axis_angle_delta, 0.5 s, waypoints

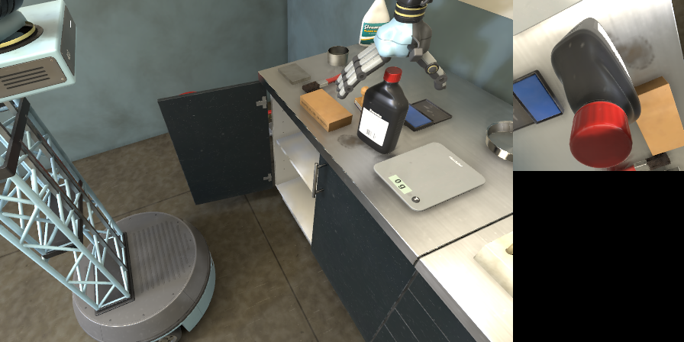R 874 -308 1053, 0 0 -100, -89 45 0, 152, tips 0 -119 156, 30 119 160, 0 118 161, -30 119 160. Camera 336 -832 1505, 21 66 -72, 92 -38 -8

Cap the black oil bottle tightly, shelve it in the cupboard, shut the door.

position: 0.0 -0.1 -5.4; rotation: -0.03 -0.09 -1.00 2.5; thumb: 0.0 0.0 0.0; index: 0.0 0.0 0.0; middle: 0.0 0.0 0.0; ring: 0.0 0.0 0.0
